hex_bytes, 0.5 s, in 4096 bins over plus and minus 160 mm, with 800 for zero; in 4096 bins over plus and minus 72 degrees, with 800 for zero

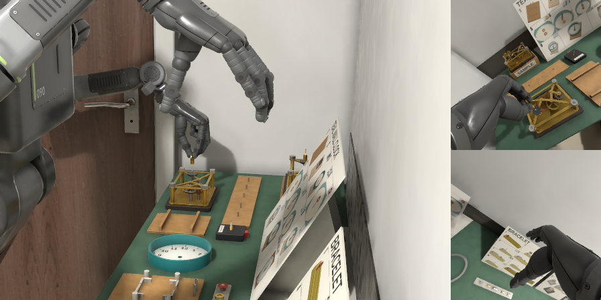R -10 186 818, 0 100 0, 99 0 -14, 96, tips 15 -12 123, 21 106 124, 4 106 125, -13 107 122, -28 104 102. L -72 505 1679, 4 99 -14, -98 6 19, 0, tips 17 -40 124, 24 -52 125, 5 -52 125, -10 -43 56, -22 -42 51. Base. Camera 621, 1 28 96, 100 -2 0

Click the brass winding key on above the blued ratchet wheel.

8008008008008008000008008008008008008008008008008008008008008008007D18118EE80280C817FFF7FC7E67E87FF80F7F37FE81A7F5800800800800800800800800800
